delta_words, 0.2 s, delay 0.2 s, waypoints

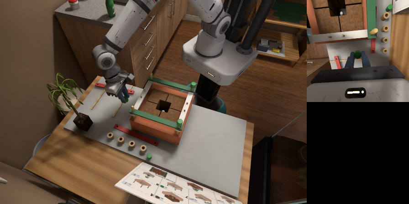R -136 634 468, 20 98 -8, -38 0 -93, 21. Camera 797, -1 82 57, 100 1 0

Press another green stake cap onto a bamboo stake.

R right 6 up 55 near 12 tipaway 0 close 21
